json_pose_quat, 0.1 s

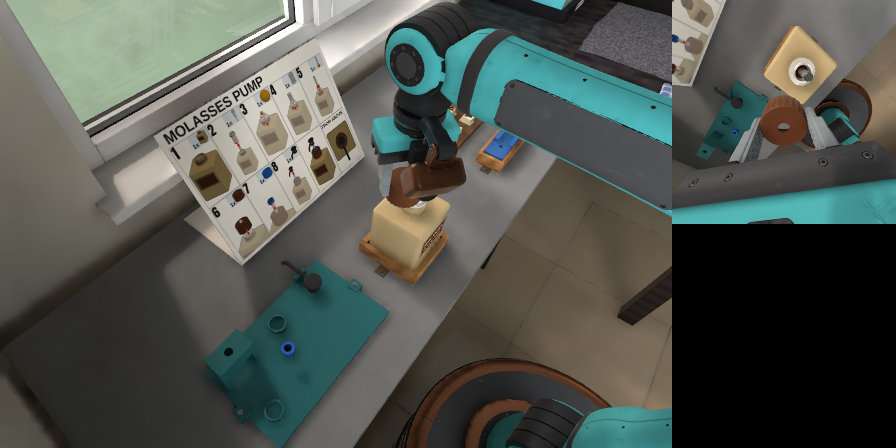R 493 40 250, 0 0 -100, -47 -89 0, 56. Camera 217 403 725, 47 -38 -79, -63 -78 0
{"arm": {"position": [0.493, 0.040, 0.250], "rotation": [0.000, -0.971, 0.240, 0.001], "gripper": 0.056}}

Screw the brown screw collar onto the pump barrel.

{"arm": {"position": [0.495, 0.031, 0.257], "rotation": [0.000, -0.980, 0.199, 0.001], "gripper": 0.046}}
